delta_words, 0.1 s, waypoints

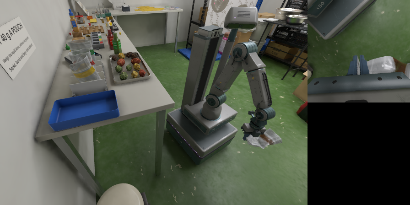R 589 756 517, -1 100 -1, 100 1 -3, 6. Base. Camera 1236, 0 66 75, 100 0 0

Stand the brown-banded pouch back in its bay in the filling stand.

R right 0 cw 1 open 1 B441499514
